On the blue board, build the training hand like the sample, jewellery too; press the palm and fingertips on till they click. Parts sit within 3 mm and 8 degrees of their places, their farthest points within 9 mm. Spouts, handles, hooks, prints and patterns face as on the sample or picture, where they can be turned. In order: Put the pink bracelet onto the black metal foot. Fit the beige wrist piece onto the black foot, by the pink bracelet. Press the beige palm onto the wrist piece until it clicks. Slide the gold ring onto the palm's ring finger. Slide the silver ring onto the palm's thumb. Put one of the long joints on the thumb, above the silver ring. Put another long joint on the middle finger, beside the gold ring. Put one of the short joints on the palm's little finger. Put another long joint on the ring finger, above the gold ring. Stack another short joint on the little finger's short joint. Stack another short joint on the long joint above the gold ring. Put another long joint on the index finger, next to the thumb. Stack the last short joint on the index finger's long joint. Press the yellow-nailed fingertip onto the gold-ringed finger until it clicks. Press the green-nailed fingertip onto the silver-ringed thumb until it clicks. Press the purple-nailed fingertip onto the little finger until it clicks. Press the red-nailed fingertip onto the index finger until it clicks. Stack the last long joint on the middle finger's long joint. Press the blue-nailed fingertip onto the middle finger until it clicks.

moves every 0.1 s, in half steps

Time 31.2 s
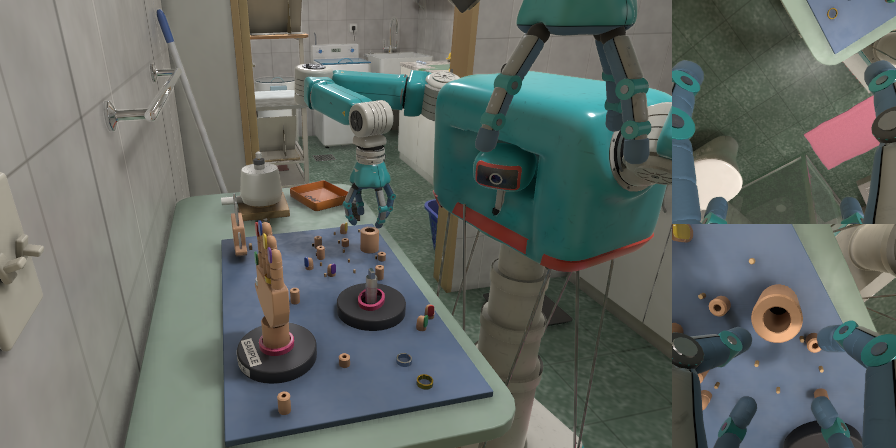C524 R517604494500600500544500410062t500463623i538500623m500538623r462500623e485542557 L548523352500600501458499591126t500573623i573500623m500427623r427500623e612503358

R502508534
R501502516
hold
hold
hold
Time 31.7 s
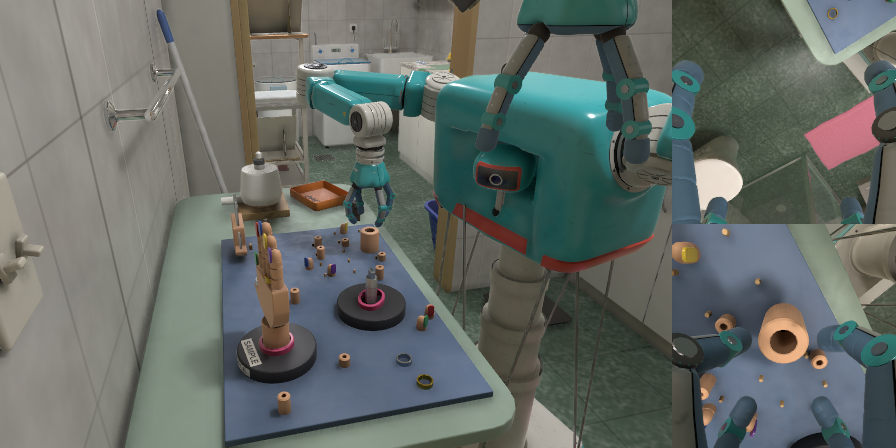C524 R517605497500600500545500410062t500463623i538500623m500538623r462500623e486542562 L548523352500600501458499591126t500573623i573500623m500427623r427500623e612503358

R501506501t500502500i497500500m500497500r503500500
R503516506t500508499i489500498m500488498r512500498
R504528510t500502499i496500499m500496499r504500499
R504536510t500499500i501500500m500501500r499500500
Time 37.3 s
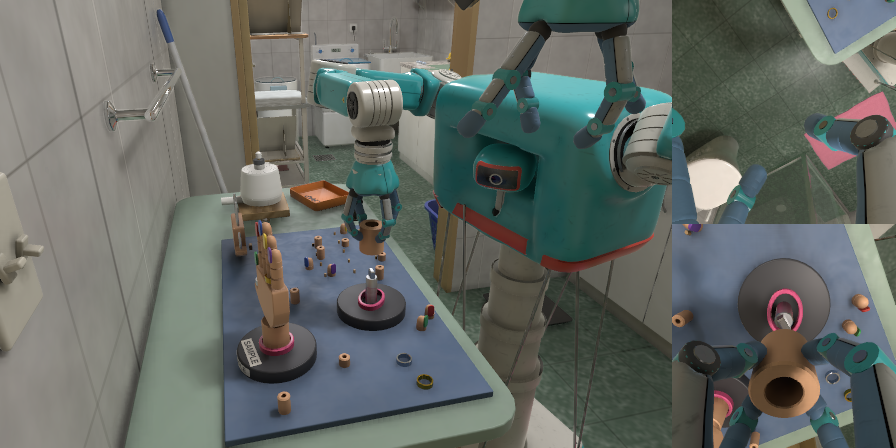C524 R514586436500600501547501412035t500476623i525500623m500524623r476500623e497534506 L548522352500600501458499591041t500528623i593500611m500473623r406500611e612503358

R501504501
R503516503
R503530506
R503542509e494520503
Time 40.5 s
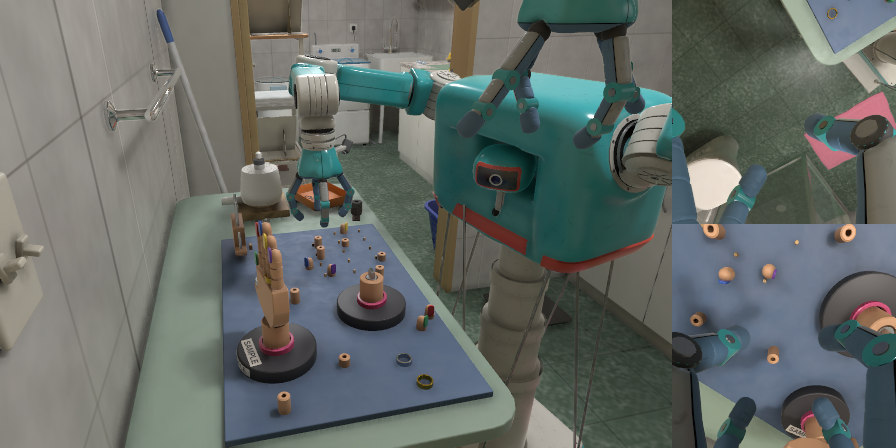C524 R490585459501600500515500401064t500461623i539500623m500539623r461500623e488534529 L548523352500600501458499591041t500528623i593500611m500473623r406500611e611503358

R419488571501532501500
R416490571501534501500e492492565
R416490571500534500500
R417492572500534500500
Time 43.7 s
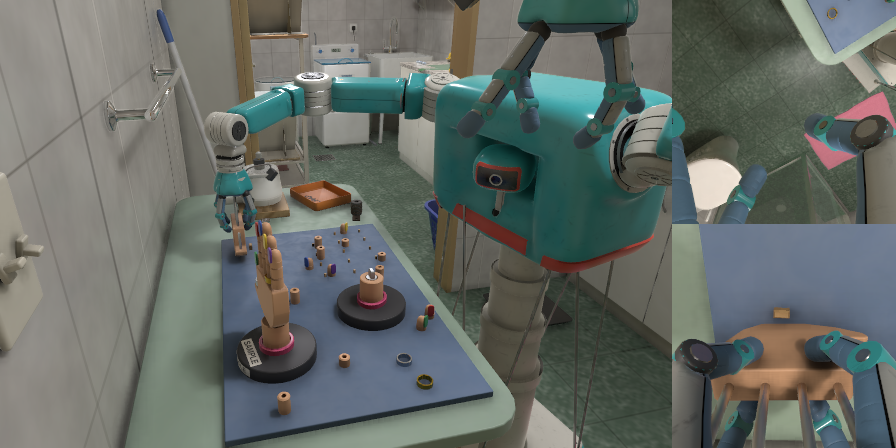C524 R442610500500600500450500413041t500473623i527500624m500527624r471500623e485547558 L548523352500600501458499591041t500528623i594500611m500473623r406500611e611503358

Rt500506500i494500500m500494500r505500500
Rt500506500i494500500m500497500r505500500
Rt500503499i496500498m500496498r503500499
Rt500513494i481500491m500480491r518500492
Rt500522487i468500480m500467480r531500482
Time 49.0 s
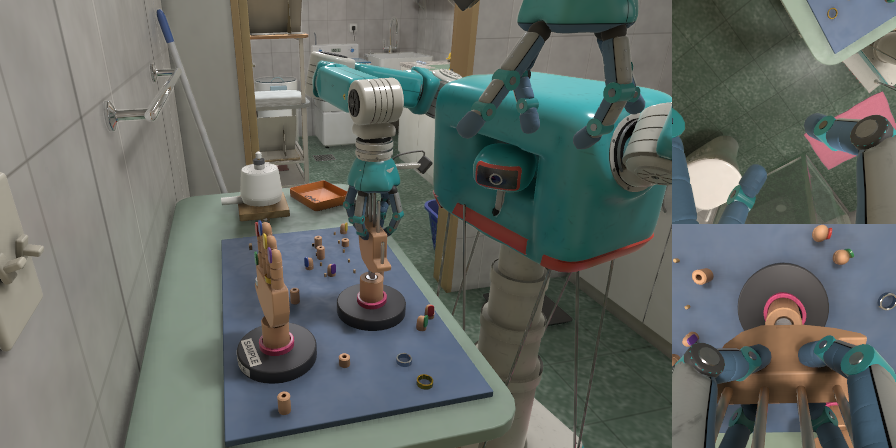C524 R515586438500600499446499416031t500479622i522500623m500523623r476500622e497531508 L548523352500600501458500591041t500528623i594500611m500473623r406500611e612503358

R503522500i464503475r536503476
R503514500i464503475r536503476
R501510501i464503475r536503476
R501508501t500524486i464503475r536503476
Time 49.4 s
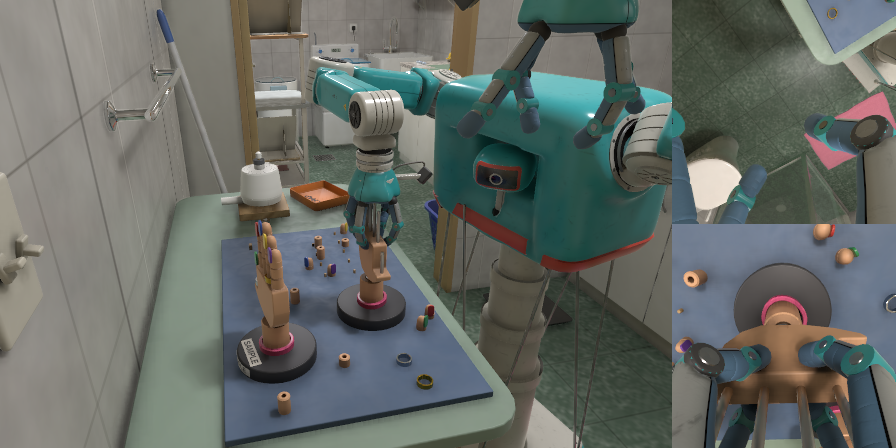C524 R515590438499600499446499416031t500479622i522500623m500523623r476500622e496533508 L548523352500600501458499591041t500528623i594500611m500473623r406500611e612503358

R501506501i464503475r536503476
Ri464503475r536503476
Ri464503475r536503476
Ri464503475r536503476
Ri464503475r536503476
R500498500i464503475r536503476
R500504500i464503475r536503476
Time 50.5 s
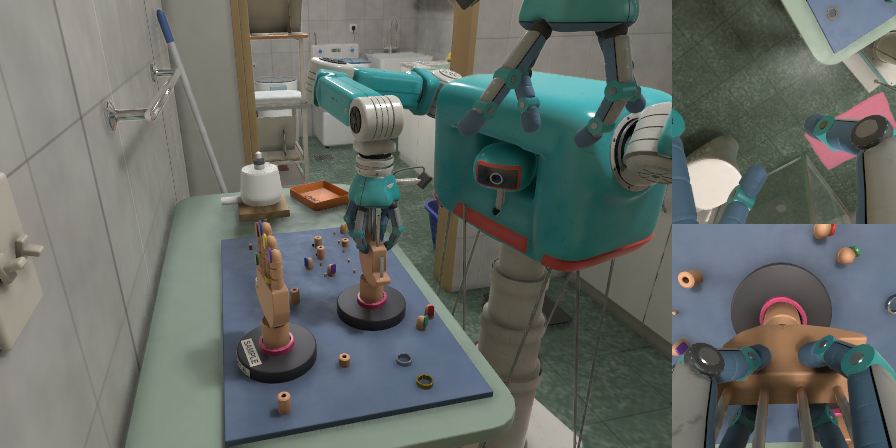C524 R515592438499600498446498416031t500479622i522500622m500523623r476500622e496534508 L548522352500600501458500591041t500528623i594500611m500473623r406500611e612502358

R501526501t500525485m500463475r535500477
hold
hold
hold
R500516500
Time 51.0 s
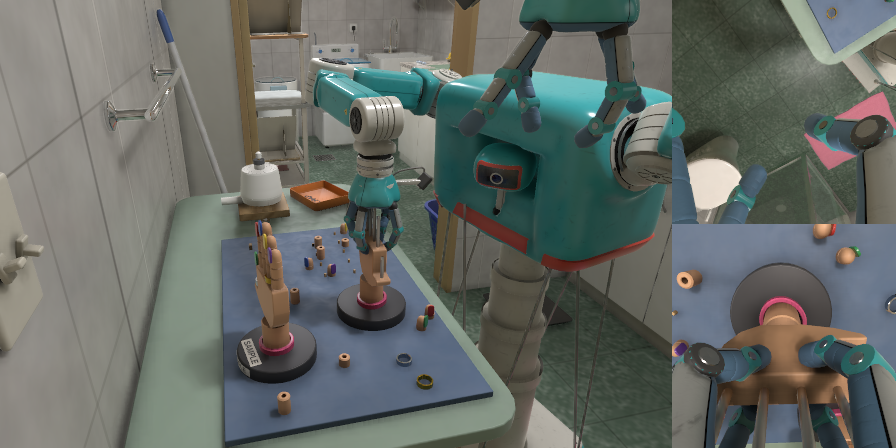C524 R515592438499600498446497416031t500479622i522500622m500523622r476500622e496534508 L548522352500600500458500591041t500528623i594500611m500473623r406500611e612503358

R500506500
R500498500
R501492501
R501490501
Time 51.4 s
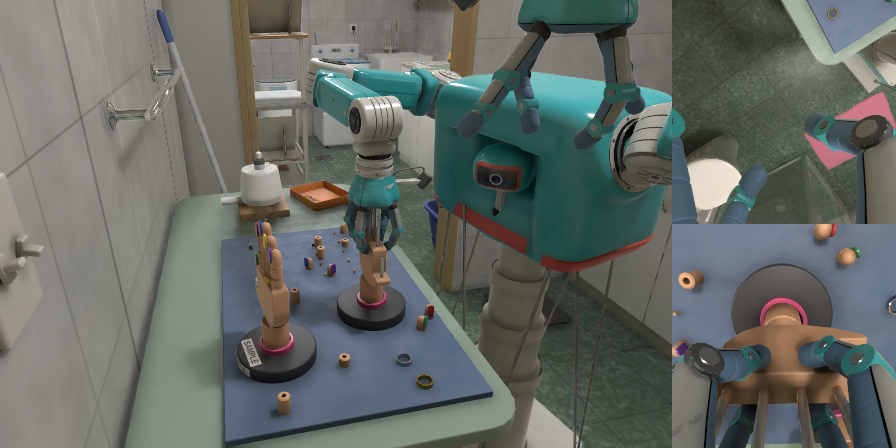C524 R515592438499600499446499416031t500479622i522500622m500523623r476500622e496534508 L548523352500600501458499591041t500528623i594500611m500473623r406500611e612503358

hold
hold
Rt500513494i479500490m500479490r520500491
Rt500499500i499500500m500499500r501500500
Rt500499500i501500500m500501500r499500500
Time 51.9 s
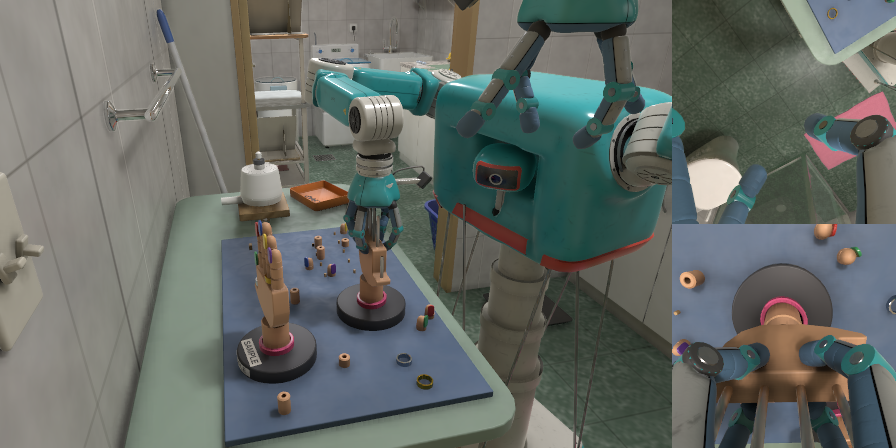C524 R515592438499600499446499416034t500477623i524500623m500525623r474500623e496534508 L548522352500600501458499591041t500528623i594500611m500473623r406500611e612502358

Rt500498500i502500500m500502500r498500500
Rt500497499i503500499m500503499r497500499
Rt500492500i508500500m500507500r493500500
Rt500487500i513500500m500512500r487500500
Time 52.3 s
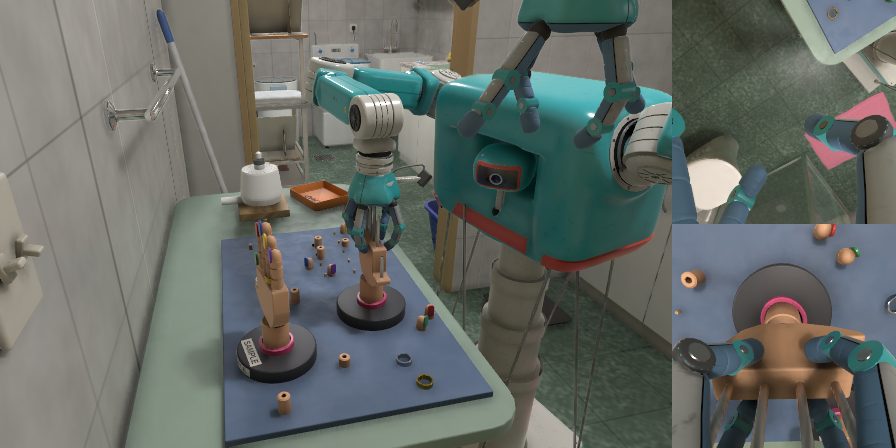C524 R515591438499600499446499416046t500471623i529500623m500530623r469500623e496534508 L548522352500600501458499591041t500528623i594500611m500473623r406500611e612502358

Rt500490500i510500500m500509500r491500500
Rt500495500r496500500
Rm500501500
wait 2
R501486501 L500508506500496500500e508494503
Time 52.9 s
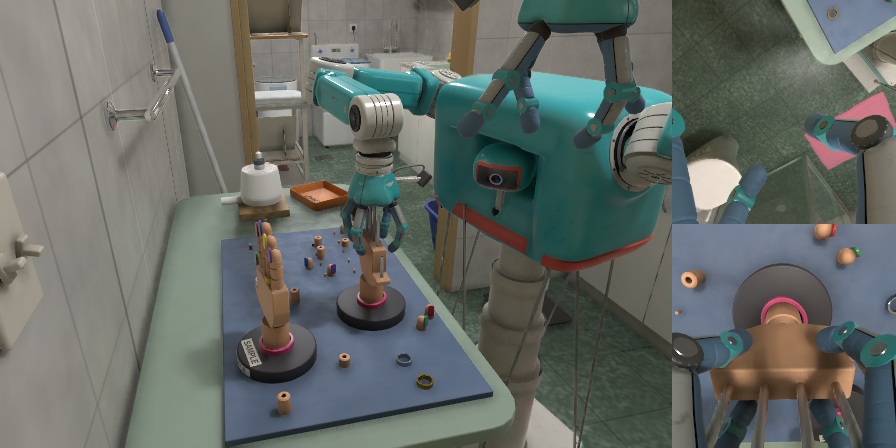C524 R515591438499600499446499416060t500463623i537500623m500537623r463500623e496534508 L548523352500600501458499591041t500528623i594500611m500473623r406500611e612503358

R501470501 L498524513500492500500e514494503
R503444506 L495550524500486500500e514506495
R504424516 L491572531500482500500e513518488
R503416535 L488586534500478500500e512520486
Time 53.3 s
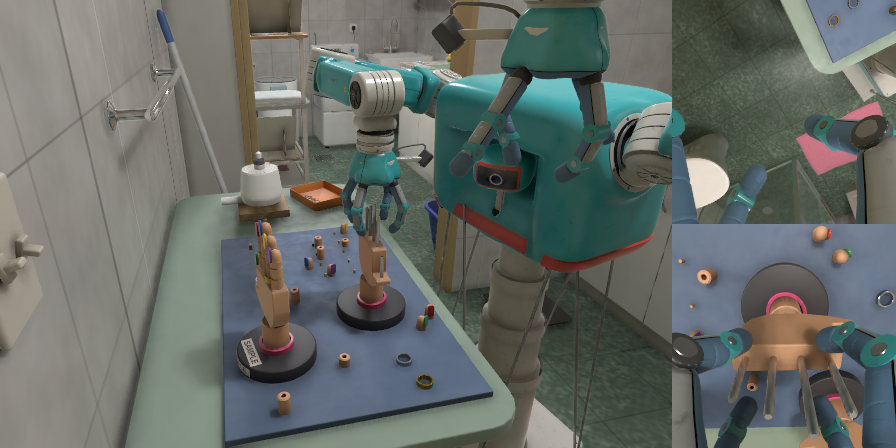C524 R515580439499600499446499416060t500463623i537500623m500537623r463500623e497528510 L546533356500600500449500586041t500528623i594500611m500473623r406500611e614503357

R502422558 L486592538500476500500
R500452579 L486594541500474500500
R496486595e472486584 L486596541500474500500
R487516597 L485596539500474503500
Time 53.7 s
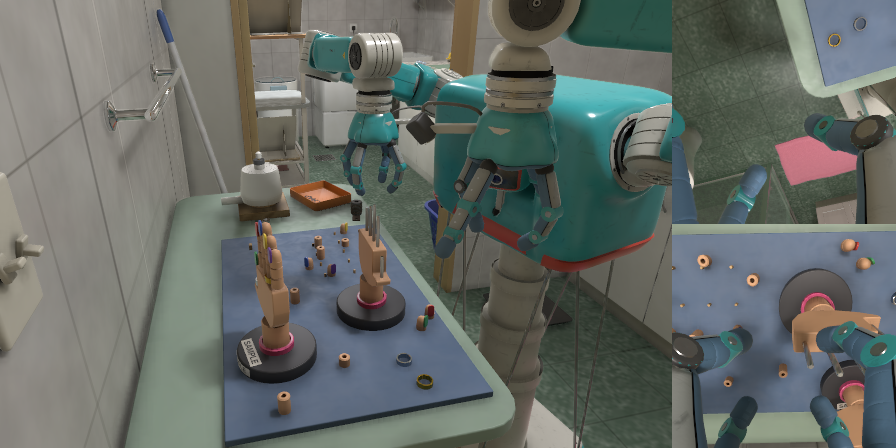C524 R515570455499600498446498416060t500463623i537500623m500537623r463500623e492522525 L543555364501600500434501575041t500528623i594500611m500473623r406500611e614508355

R482534594501502499500 L486594541500474503500
R476546586 L486594541500474500500
R471552580 L485594539500476500500
R465558577 L485594539501476501500
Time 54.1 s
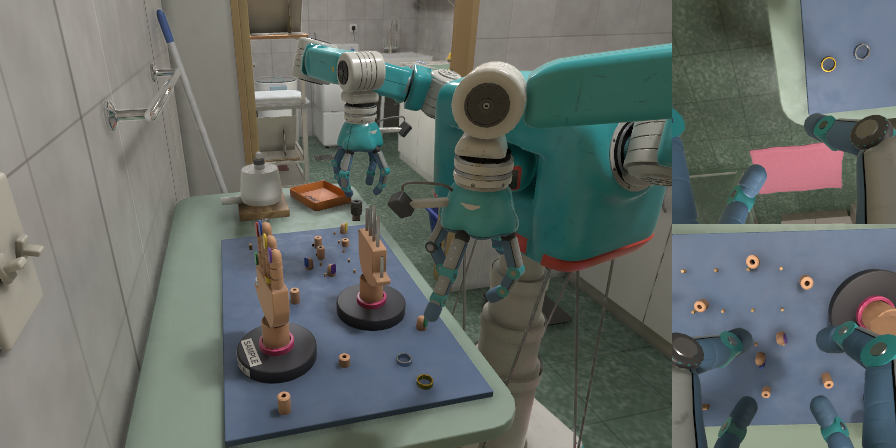C524 R509580475500600499445499416060t500463623i537500623m500537623r463500623e487527544 L539576373500600500420500561041t500528623i594500611m500473623r406500611e608512353

R461558572 L486594538501474501500
R457560568503500500500 L486594538500474500500
R451560565 L485592539499474501500e445522508
R449562559e508524567 L486588538499476501500
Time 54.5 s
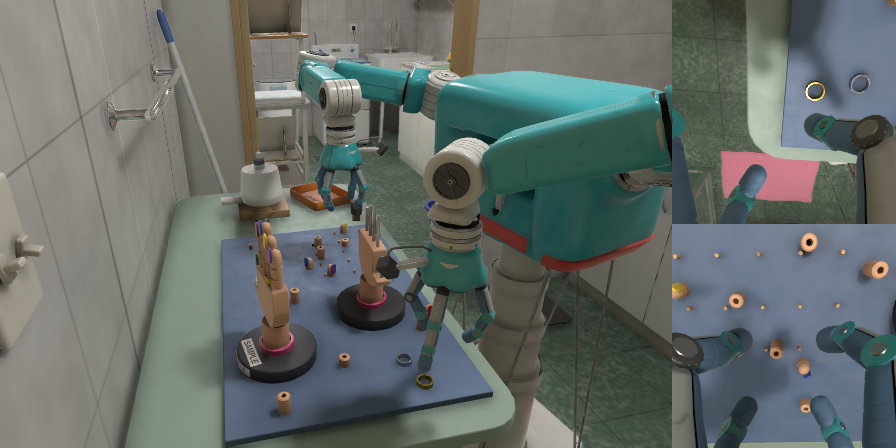C524 R500594490500600500445500416060t500463623i537500623m500537623r463500623e486536561 L536598382500600500410500544041t500528623i594500611m500473623r406500611e597517354

R447562555e510524560 L488578534500480500500
R450560547500502500500 L494556522500484500500
R456558538 L497534514501490501500
R472546523 L500514508
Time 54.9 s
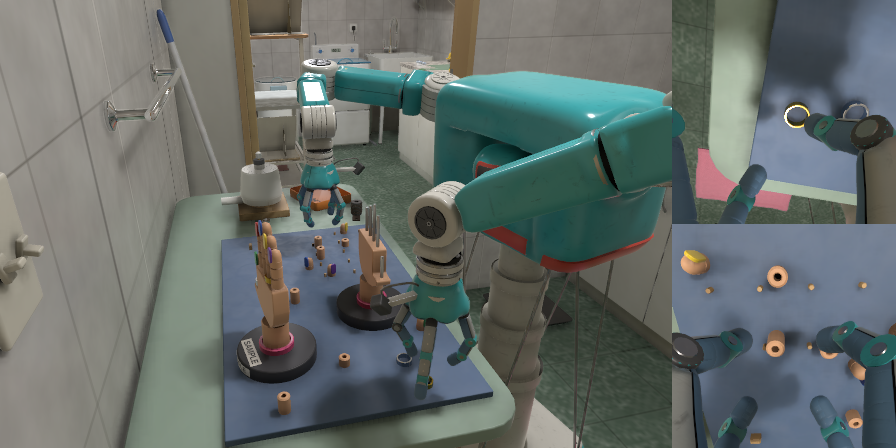C524 R489608501500600500444500417060t500463623i537500623m500537623r463500623e489542572 L534612387500600500405500533041t500528623i594500611m500473623r406500611e588522355

R488528511
R497512503 L501496499499500501500
hold
R501498501
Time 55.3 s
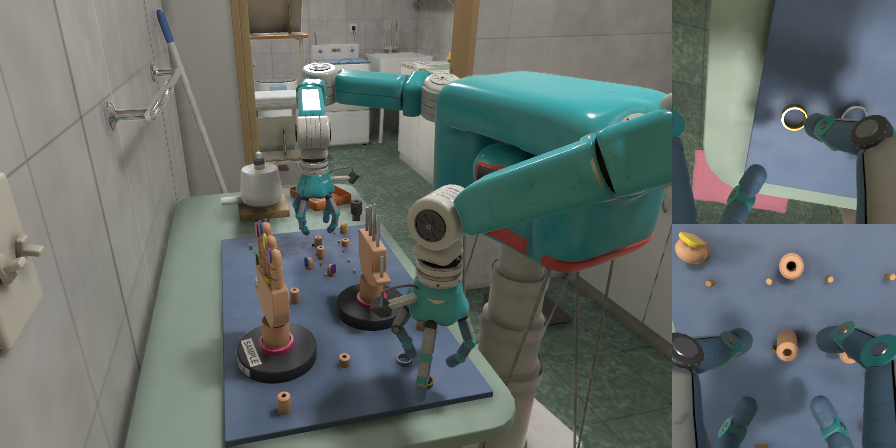C524 R487612502500600500444500417060t500463623i537500623m500537623r463500623e489544573 L534612388500600500405500532041t500528623i594500611m500473623r406500611e588522355

hold
L501500501t500499500i503500497r497500497
L501510504t500496499i502500498m500506499r498500498
L498522507t500497500i503500497m500502500r497500497
L498540510t500496499i502500498m500505499r498500498
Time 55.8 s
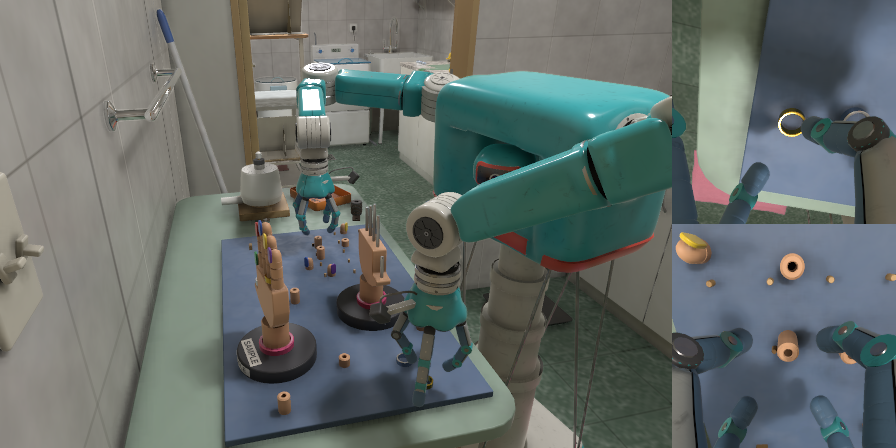C524 R487612502500600500444500417060t500463623i537500623m500537623r463500623e489544573 L533616388500600500405500532035t500524623i593500611m500476623r407500611e587524356

L498550513501500499500t500500501m500499500
L500544508t500501500i502500498r498500498
L498530504i502500498r498500498
L501514501i502500498r498500498
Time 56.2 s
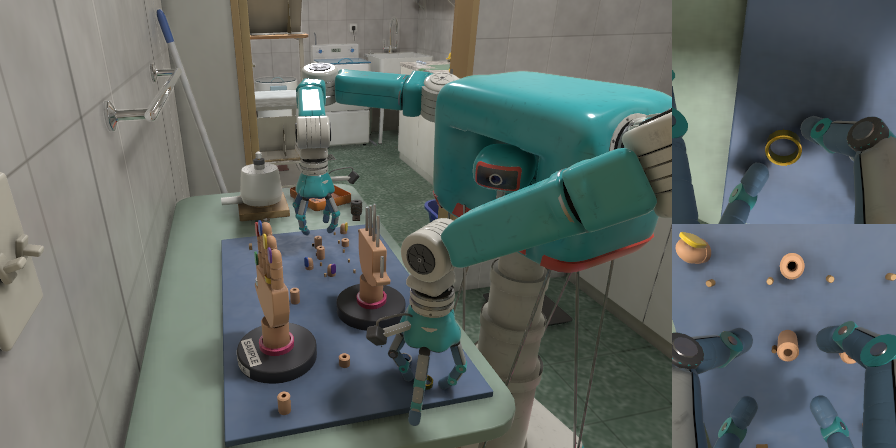C524 R487612502500600500444500417060t500463623i537500623m500537623r463500623e489544573 L533625390500600501405500532036t500524623i592500612m500475623r408500612e582530356

Li504500496r496500496
Lt500496501m500504501
Lm500503501
L503502500m500504500
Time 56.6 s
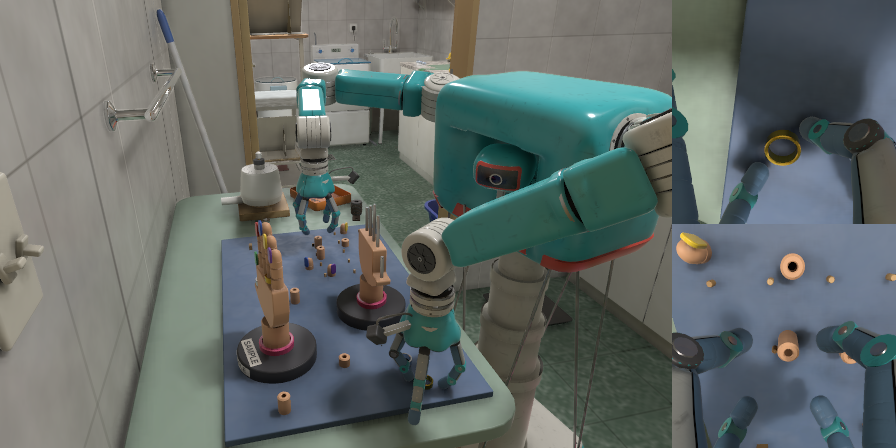C524 R487612502500600500444500417060t500463623i537500623m500537623r463500623e489544573 L533624390500600501405500532035t500523624i592500612m500475624r408500612e582530356

Lt500493499m500506499
Lt500493499
Lt500493499m500505500
Lt500493499m500504500
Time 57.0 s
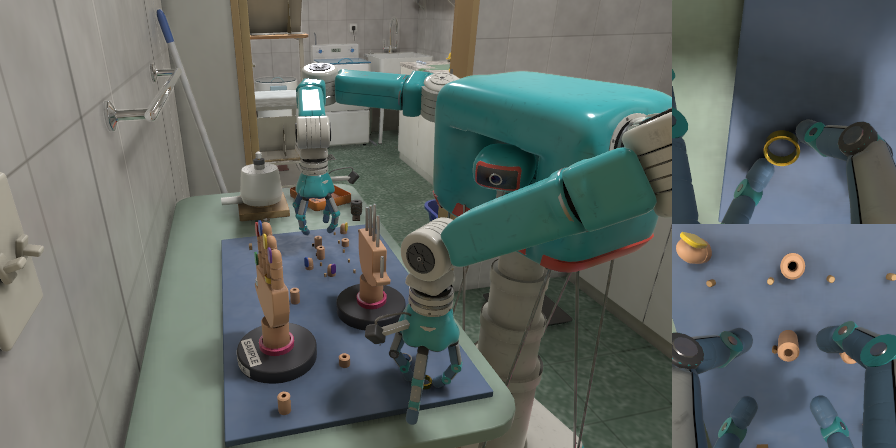C524 R487612502500600500444500417060t500463623i537500623m500537623r463500623e489544573 L532624390499600501405499532025t500520624i592500612m500481623r408500612e582530356

Lt500493499m500504500
Lt500493499m500505500
Lt500492499m500503500
Lt500494497m500504498
Lt500491495i501500499m500509495r499500499
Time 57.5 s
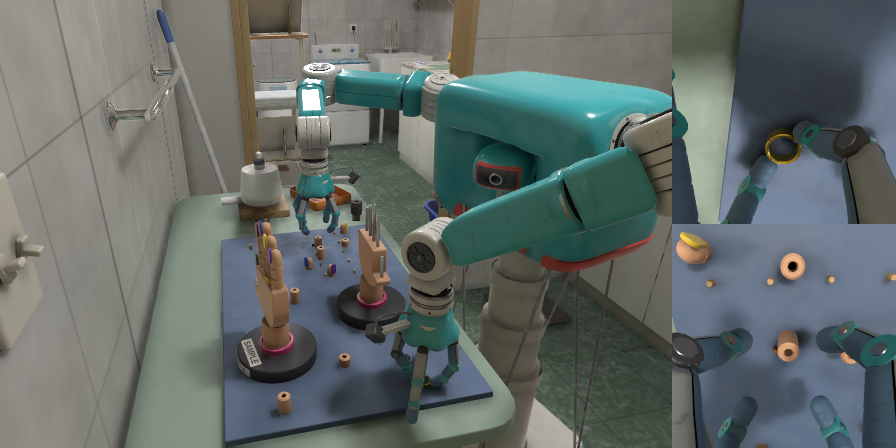C524 R487612502500600500444500417060t500463623i537500623m500537623r463500623e489544573 L532624390499600501405499532021t500518625i592500612m500484623r408500612e582529356

Li499500501r501500501
Lt500491496i497500502r503500502
Li497500502m500508497r503500502
hold
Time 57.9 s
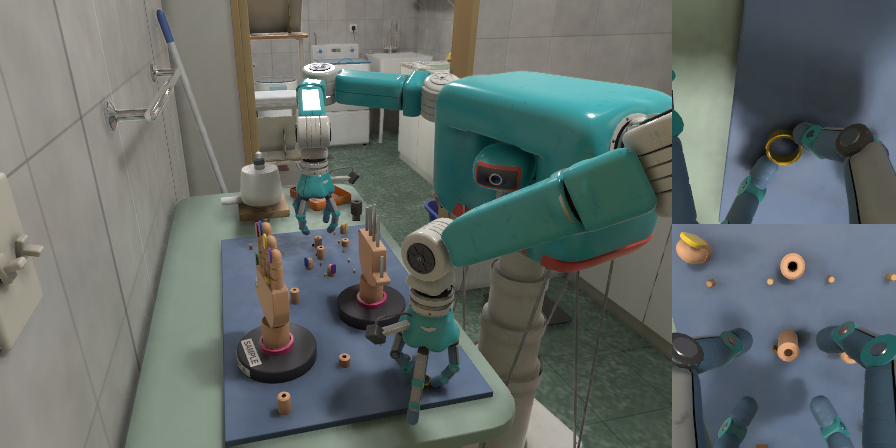C524 R487612502500600500444500417060t500463623i537500623m500537623r463500623e489544573 L532624390499600501405499532020t500518624i588500615m500485623r412500615e582530356

Li495500503r505500503
hold
Li495500503r505500503
Li495500503r505500503
hold
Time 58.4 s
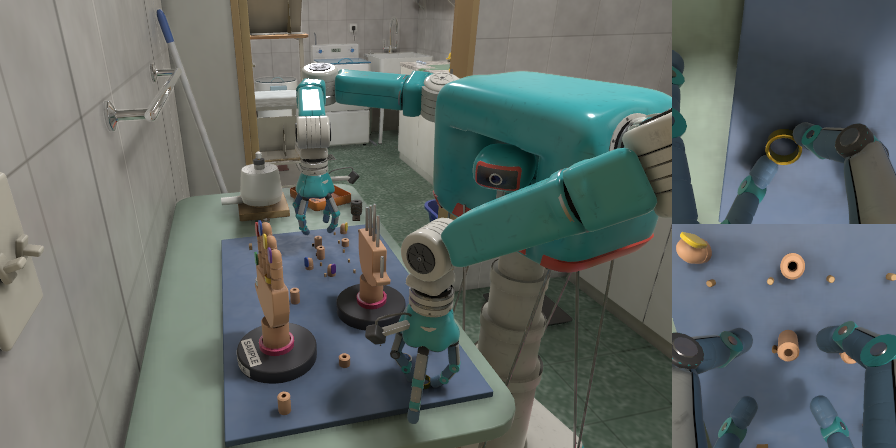C524 R487612502500600500444500417060t500463623i537500623m500537623r463500623e489544573 L532624390499600501405499532020t500518624i582500619m500485623r418500619e582530356

L507496499
L507484499
L503462503
L500440508
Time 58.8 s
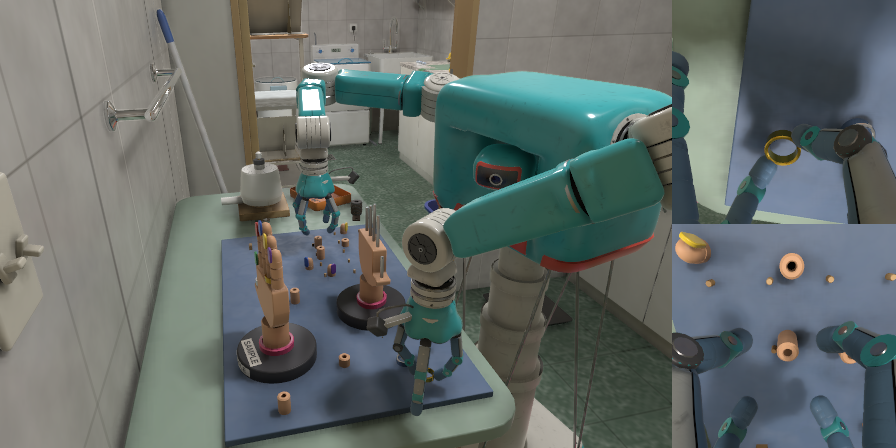C524 R487612502500600500444500417060t500463623i537500623m500537623r463500623e489544573 L533619390500600501405500532019t500517623i581500620m500484623r419500620e583528356

L495422515500498500500e510454510
L494408525499496499500
L489402538497496500500t500493497i499500500m500510495r502500501
L486406546500496500500
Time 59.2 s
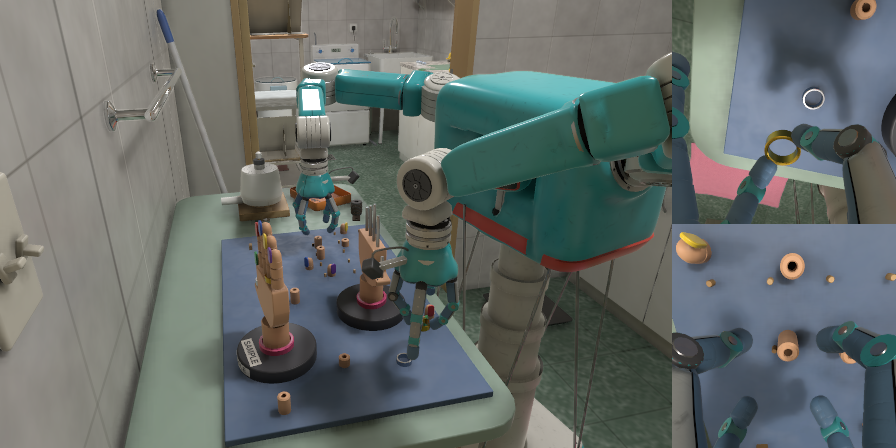C524 R487612502500600500444500417060t500463623i537500623m500537623r463500623e489544573 L531600397500600500405500530019t500517623i580500620m500484623r420500620e585517359

L483412552500494500500
L480416557500494500500
L478420564500494500500
L477424571500492500500
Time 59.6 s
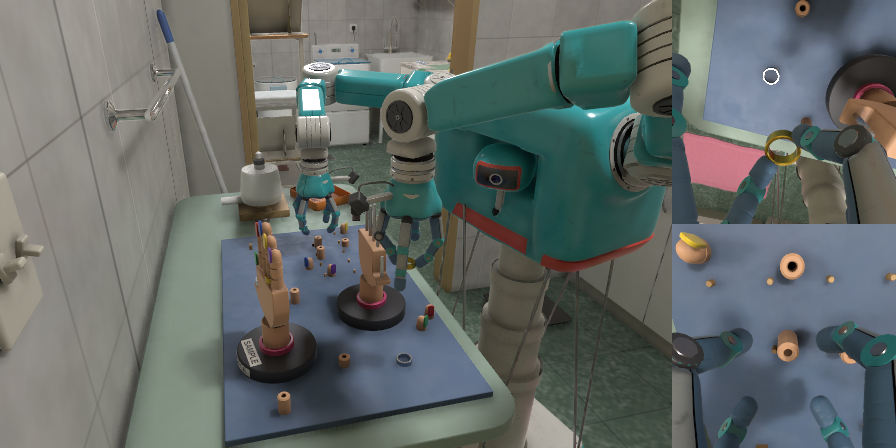C524 R487612502500600500444500417060t500463623i537500623m500537623r463500623e489544573 L526582410500600500403500525019t500517624i579500620m500484623r421500620e581509366

L477428574500492500500e469460554
L475432576500492500500
L474436580500492500500
L471442583501492501500
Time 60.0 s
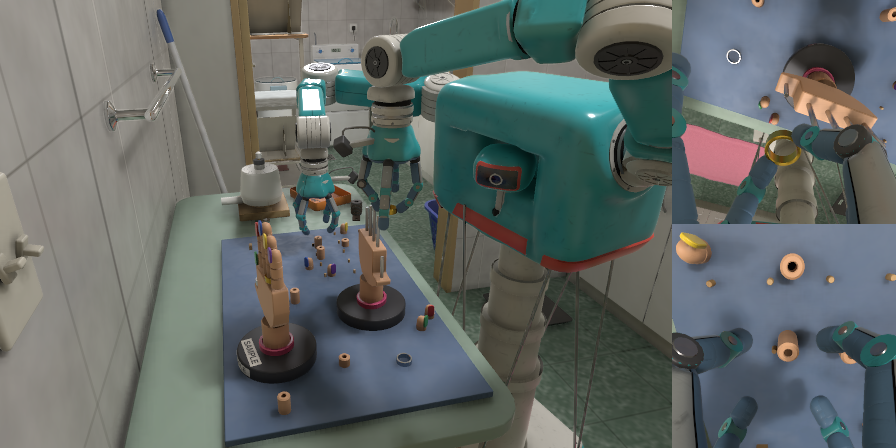C524 R487612502500600500444500417060t500463623i537500623m500537623r463500623e489544573 L520568427501600500402501519019t500517624i579500620m500484623r421500620e574501378

L472462581500492503500
L475490576499492501500
L481510556500494500500
L491522528
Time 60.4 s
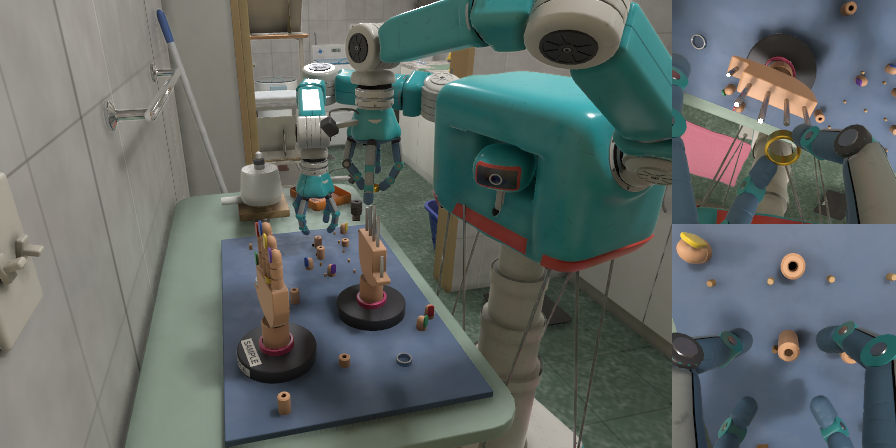C524 R487612502500600500444500417060t500463623i537500623m500537623r463500623e489544573 L515567441500600500401500514019t500517624i579500620m500484623r421500620e566500391

L498520507
L501510499
hold
hold
hold
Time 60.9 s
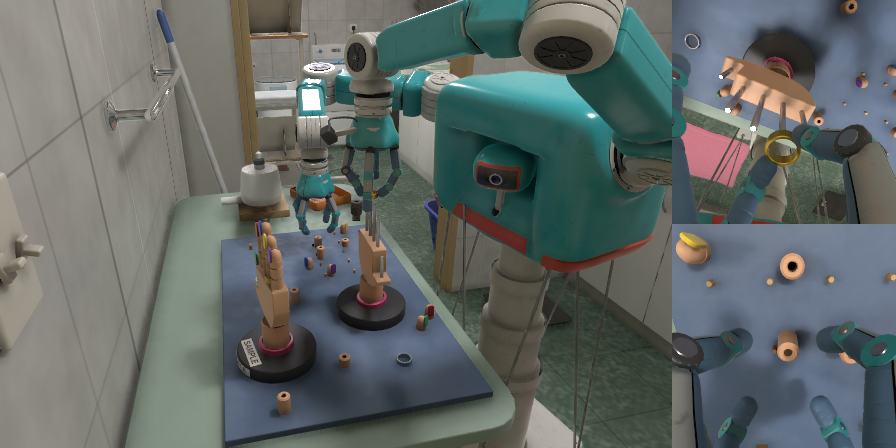C524 R487612502500600500444500417060t500463623i537500623m500537623r463500623e489544573 L515569441500600500401500514019t500517624i579500620m500484623r421500620e565501391

L503506500
L500518500499498501500
L500532500
L501542499e490510504
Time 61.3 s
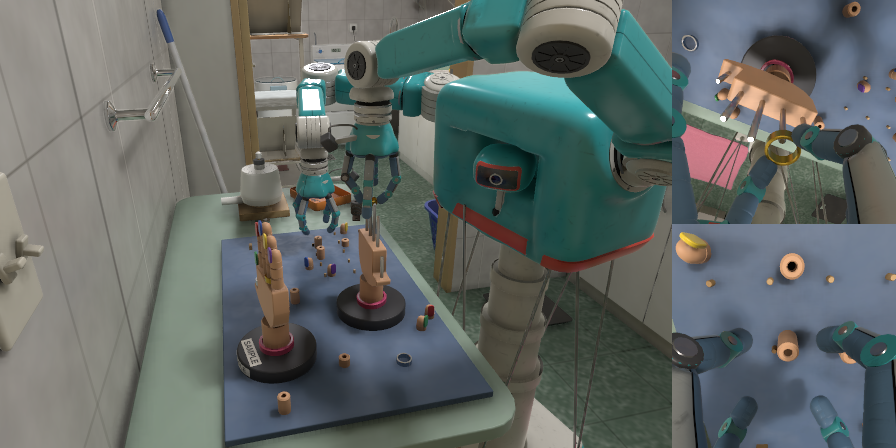C524 R487612502500600500444500417060t500463623i537500623m500537623r463500623e489544573 L514573441500600499401500513019t500517624i579500620m500484623r421500620e564503391

L501546499e487514504
L501544501
L501540501
L503530500t500494498m500511495
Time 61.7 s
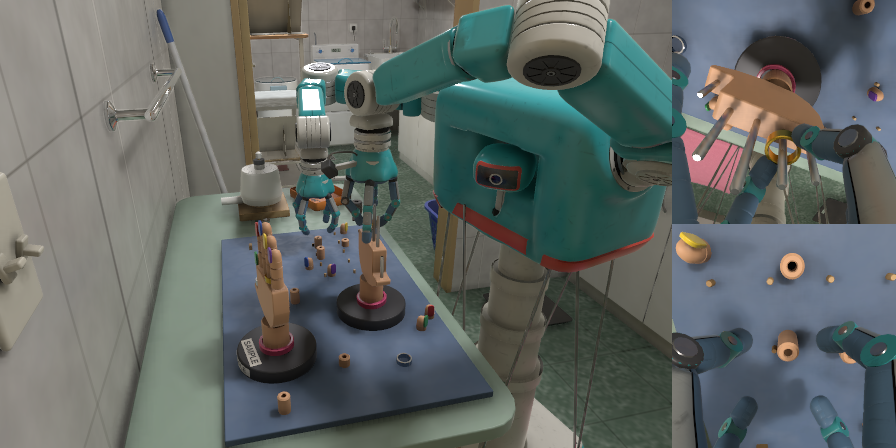C524 R487612502500600500444500417060t500463623i537500623m500537623r463500623e489544573 L514584441500600499401500513019t500517624i579500620m500484623r421500620e561506391

L503518500
L501510501t500495498m500508496
L501504501t500498499m500502499
Lt500500499m500499500
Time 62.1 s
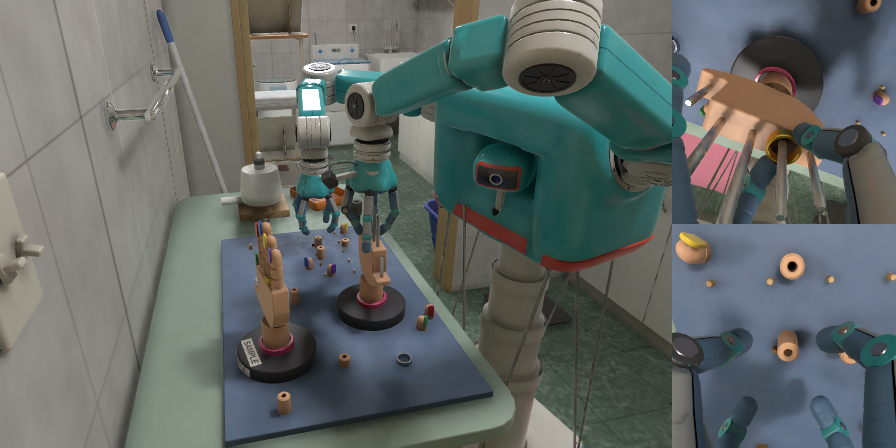C524 R487612502500600500444500417060t500463623i537500623m500537623r463500623e489544573 L514587441500600499401500513020t500518624i579500620m500484623r421500620e560508391

Lt500502499m500497500
Lt500503499m500496500
Lt500504500m500496500
Lt500506500i508500495m500494500r492500495
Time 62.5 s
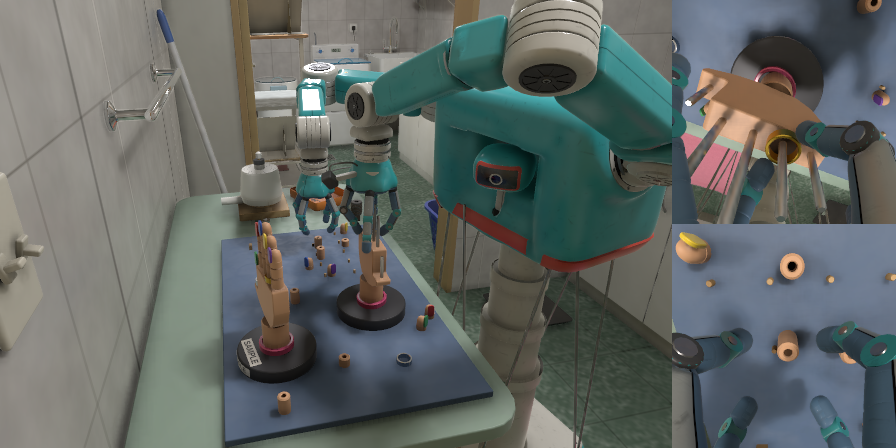C524 R487612502500600500444500417060t500463623i537500623m500537623r463500623e489544573 L514587441500600499401500513027t500521623i579500620m500480623r421500620e560508391

Lt500504500i512500492m500495500r489500493
Li513500492r489500493
Li509500494r490500493
Li506500496r492500494
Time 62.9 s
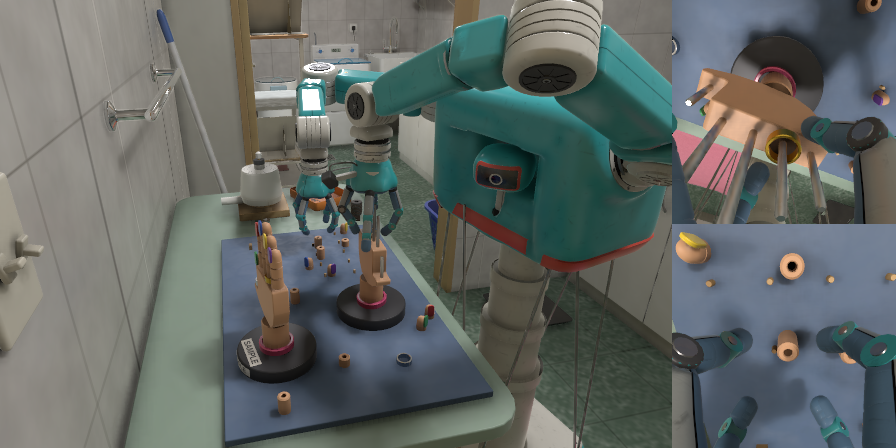C524 R487612502500600500444500417060t500463623i537500623m500537623r463500623e489544573 L514587441500600499401500513036t500525623i593500611m500476623r409500613e560507391

hold
Li502500498
hold
hold
L501486499
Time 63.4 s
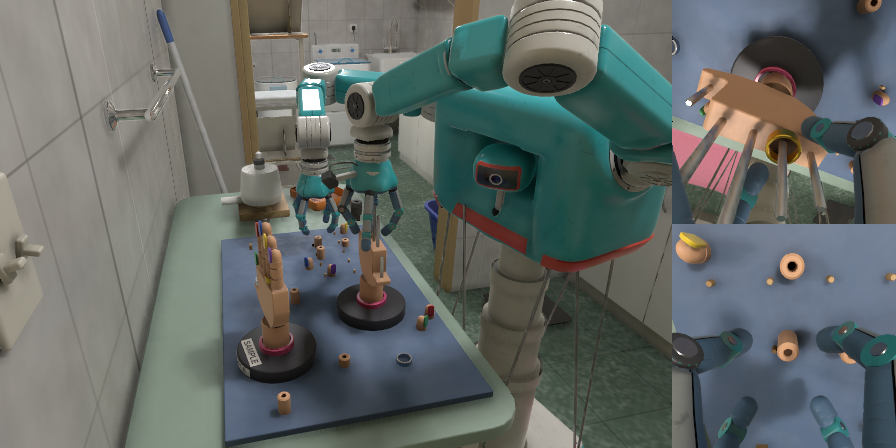C524 R487612502500600500444500417060t500463623i537500623m500537623r463500623e489544573 L514587441500600499401500513036t500525623i596500609m500475623r404500609e560507391

L501468499499502499500
L501442499
L504420493500504500500
L509408480500510500500
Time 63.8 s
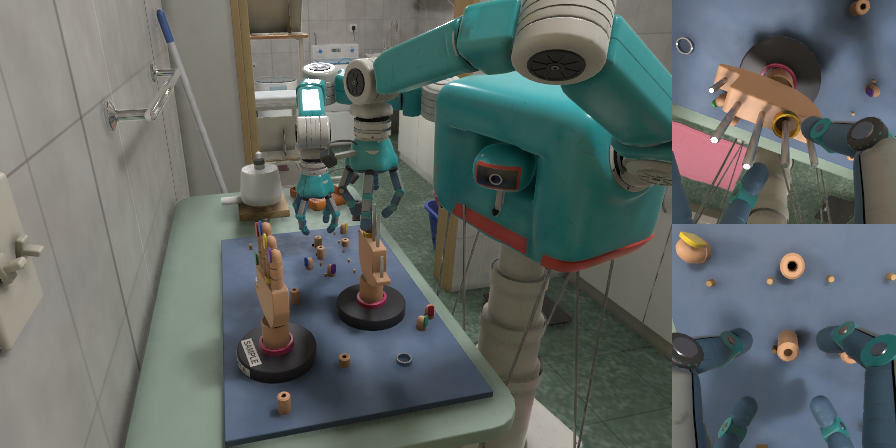C524 R487612502500600500444500417060t500463623i537500623m500537623r463500623e489544573 L515576440500600499401500515036t500525623i596500609m500475623r404500609e564503391

L514412468500518500500t500502500m500497500
L517446451500528500500
L520486437500534500500t500502500m500498500
L523524431501536499500e531518443
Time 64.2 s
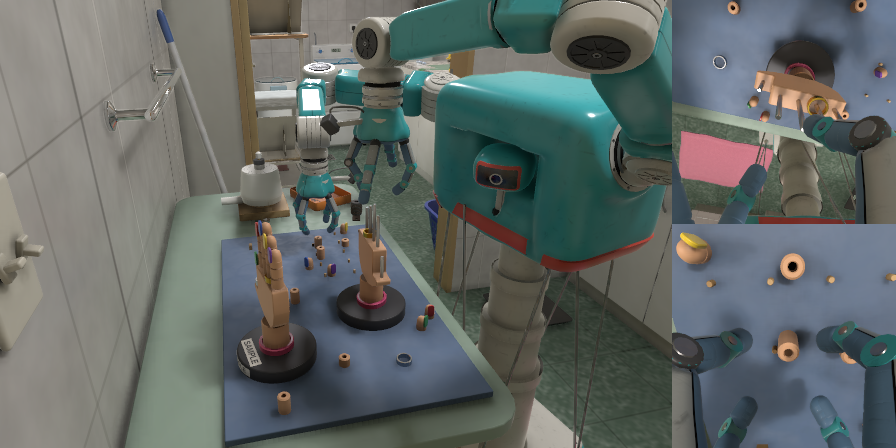C524 R487612502500600500444500417060t500463623i537500623m500537623r463500623e489544573 L518564430500600499406500534040t500527623i596500609m500473623r404500609e571501382

L523550431501536499500
L523566434500534500500
L522574436500534500500
L519580441500532500500
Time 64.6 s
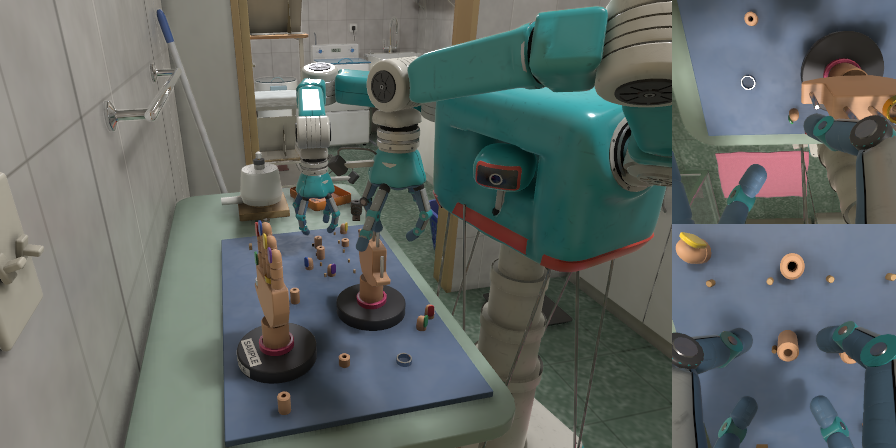C524 R487612502500600500444500417060t500463623i537500623m500537623r463500623e489544573 L523578415500600500418500558041t500527623i596500609m500473623r404500609e577509369

L519584447500528500500
L515588455500524500500e508544471
L512592464500520500500e501544477
L509590475500514500500e493544484
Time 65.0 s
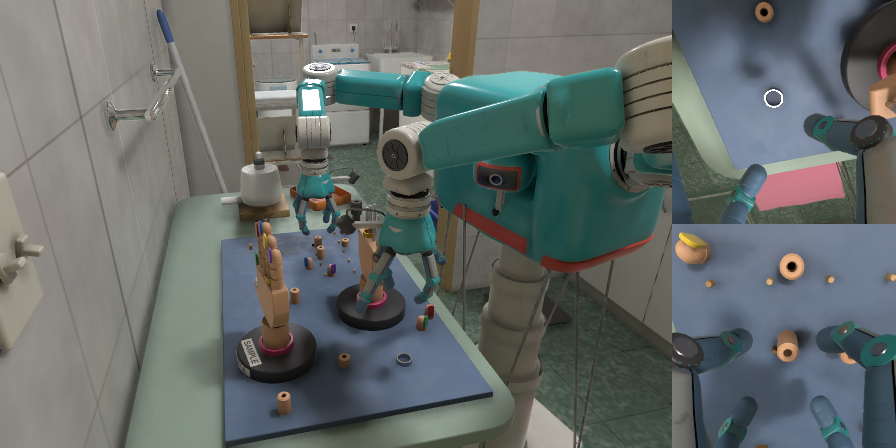C524 R487612502500600500444500417060t500463623i537500623m500537623r463500623e489544573 L526598404500600500431500572041t500527623i596500609m500473623r404500609e579519362

L506580483500508500500
L504558493500504500500
L501536499
hold
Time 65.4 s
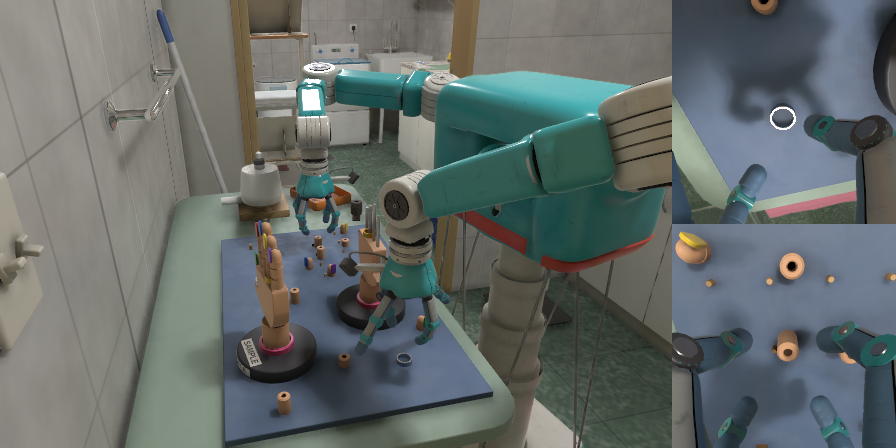C524 R487612502500600500444500417060t500463623i537500623m500537623r463500623e489544573 L526612402500600501434500575041t500527623i596500609m500473623r404500609e576526361

L503502500
hold
hold
L500506500t500499500m500501500
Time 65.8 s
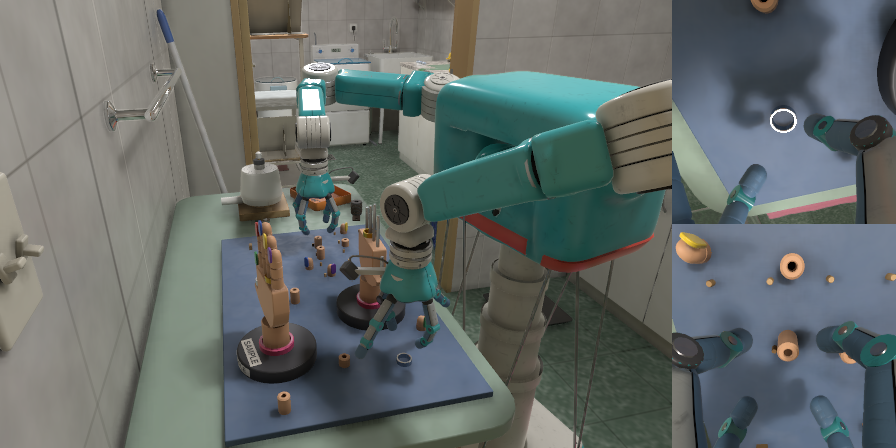C524 R487612502500600500444500417060t500463623i537500623m500537623r463500623e489544573 L527613402500600500434500575041t500527623i596500609m500473623r404500609e576527361

L500520500t500495498i499500501m500506498
L503538500t500498500i501500500m500502500
L503548500t500497499i499500501m500504499
L503540500t500502501i500500499m500499501
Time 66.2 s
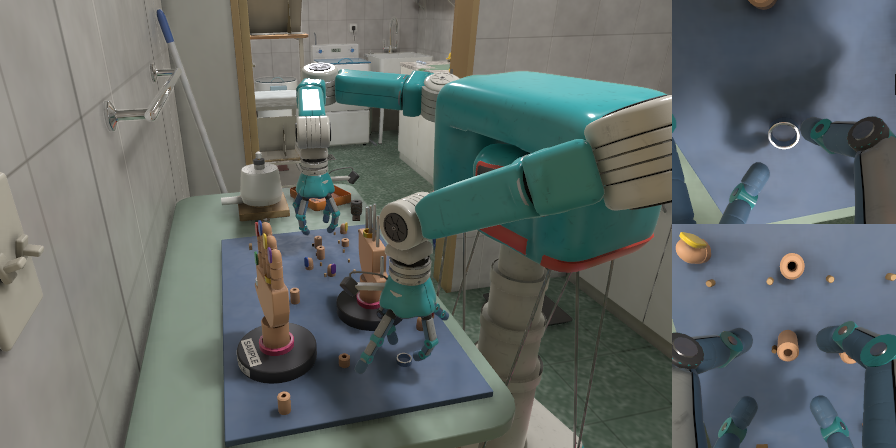C524 R487612502500600500444500417060t500463623i537500623m500537623r463500623e489544573 L527621402500600500434500575034t500524623i596500609m500476623r404500609e574531361

L503526500t500501501
L501512501i502500498
L501502501i502500498
Li502500498
Lt500496500i503500498m500504500
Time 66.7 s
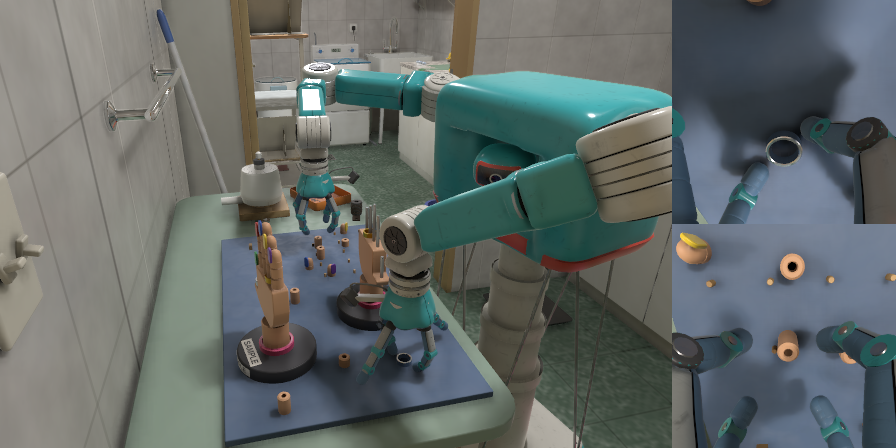C524 R487612502500600500444500417060t500463623i537500623m500537623r463500623e489544573 L527624402500600500434500575036t500524623i593500611m500475623r404500609e574533361

Lt500495500m500505500
Lt500495500
Lt500494500m500506500
Lt500494500
